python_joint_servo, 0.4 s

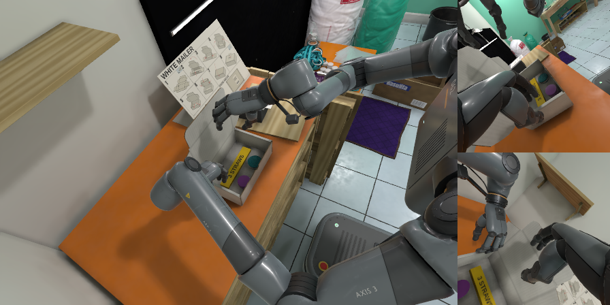R joints 49 23 -50 115 12 -80 41, 568 85 1129, 38 5 -92, 79 51 35, 57, tips 17 10 124, 27 83 124, 6 84 124, -16 83 121. L joints 33 46 -18 89 94 -88 -62, 572 216 980, 0 -12 -99, 1 99 -12, 32, tips 17 -22 123, 26 -71 124, 6 -71 124, -15 -71 121. Torso joints 721. Camera 290 452 1641, 38 -44 -81, -86 -48 -14
right.servo_j([0.847, 0.394, -0.874, 2.008, 0.205, -1.390, 0.722])
right.gripper.move(0.057)
right.move_thumb(0.017, 0.010, 0.124)
right.move_index(0.027, 0.083, 0.124)
right.move_middle(0.006, 0.084, 0.124)
right.move_ring(-0.016, 0.083, 0.121)
left.servo_j([0.581, 0.803, -0.310, 1.558, 1.638, -1.540, -1.087])
left.gripper.move(0.032)
left.move_thumb(0.017, -0.022, 0.123)
left.move_index(0.026, -0.071, 0.124)
left.move_middle(0.006, -0.071, 0.124)
left.move_ring(-0.015, -0.071, 0.121)
torso.move(0.721)

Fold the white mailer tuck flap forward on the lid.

right.servo_j([0.992, 0.272, -0.887, 1.797, 0.028, -1.491, 0.924])
right.move_index(0.027, 0.084, 0.124)
right.move_ring(-0.016, 0.084, 0.121)
left.servo_j([0.575, 0.786, -0.327, 1.563, 1.621, -1.519, -1.082])
left.move_index(0.025, -0.071, 0.124)
left.move_ring(-0.015, -0.072, 0.121)
torso.move(0.722)
